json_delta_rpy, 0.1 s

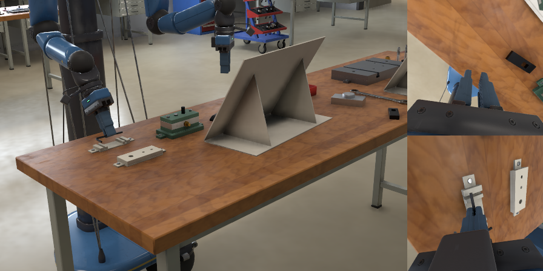R 424 -253 36, 50 2 -86, 86 -1 50, 4. L 400 259 132, -1 0 -100, 55 -84 -1, 16. Base. Camera 1734 -1095 571, -69 64 -34, 69 73 -3

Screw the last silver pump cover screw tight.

{"right": {"position": {"x": 0.3, "y": -0.7, "z": -4.7}, "grip": 0.00}}
